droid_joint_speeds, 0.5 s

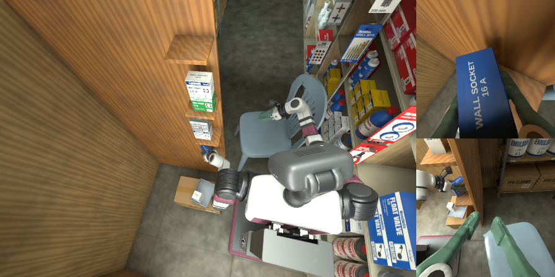R joints 57 -2 42 -127 82 -57, 539 103 941, -1 76 -66, 95 -19 -23, 22. L joints -11 9 89 -26 -48 -125, 377 419 704, 51 46 -72, 67 -74 0, 49. Torso joints 741. Camera -106 174 1888, 43 19 -88, 21 -97 -11

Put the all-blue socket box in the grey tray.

[0.00, 0.00, 0.01, 0.00, 0.00, 0.00, 0.78, -0.15, -0.13, 0.15, -0.11, -0.01, -0.02, 0.53, 0.000]
